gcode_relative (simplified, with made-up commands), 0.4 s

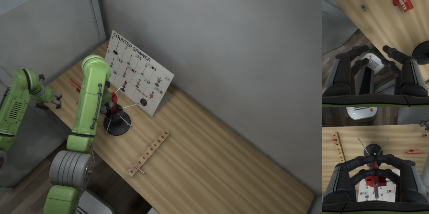R 570 62 1121, -10 7 -99, 14 99 6, 0, tips 17 -8 130, 18 7 130, -18 7 130, -18 -8 131. L 485 314 988, 7 6 -100, 64 -77 0, 31, tips 18 24 147, 18 -23 147, -18 -24 147, -18 24 147. Base. Camera 354 -302 1938, 40 17 -90, 54 -84 8

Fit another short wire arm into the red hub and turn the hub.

T1 G91 G1 X1.5 Y-1.7 Z13.6 A0.0 B0.0 C0.2 S11.5
T1 M100 (thumb) 0.5 -4.8 0.1
T1 M100 (index) 0.0 6.0 0.0
T1 M100 (middle) 0.0 5.9 -0.1
T1 M100 (ring) 0.0 -6.0 -0.1
